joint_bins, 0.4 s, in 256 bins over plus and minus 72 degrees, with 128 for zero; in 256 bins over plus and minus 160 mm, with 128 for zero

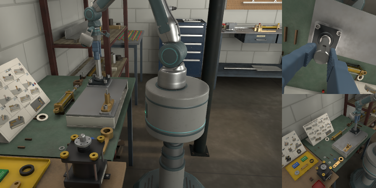R joints 17 16 113 0 52 -19, 477 -137 1062, -1 0 -100, -3 100 0, 31. Torso joints 207. Base. Camera 69 1198 1441, 10 -91 -41, -99 -11 0

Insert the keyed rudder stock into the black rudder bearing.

128 132 131 128 120 128 0 128 128 128 128
